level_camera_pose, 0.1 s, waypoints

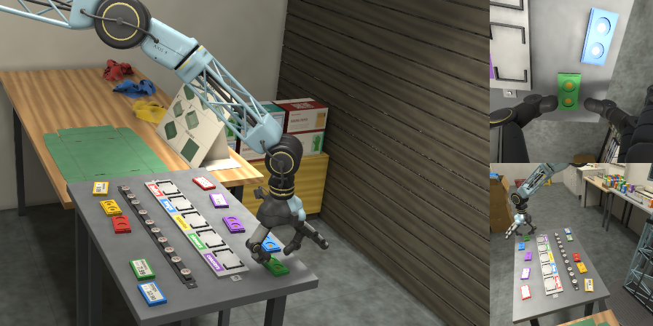R 158 811 1322, 6 100 4, 85 -7 52, 40, tips 0 -33 158, 30 125 157, 0 30 160, -30 125 157. Camera 846, 4 39 92, 100 -10 0
R540703581506600504585493552040t500500500i500500500m500500500r500500500

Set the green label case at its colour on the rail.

R539703581506600504585493552041t500499500i500501500
